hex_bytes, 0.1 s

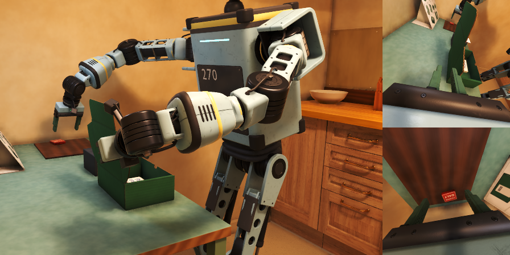R -551 308 1534, -31 91 28, -75 -5 -66, 87. L -180 227 813, -43 43 79, 85 -9 52, 22. Base. Camera 1205, 0 19 98, 100 -2 0

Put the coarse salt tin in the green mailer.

71280789A81A7CE7F535D800800800800800800CC2800800800
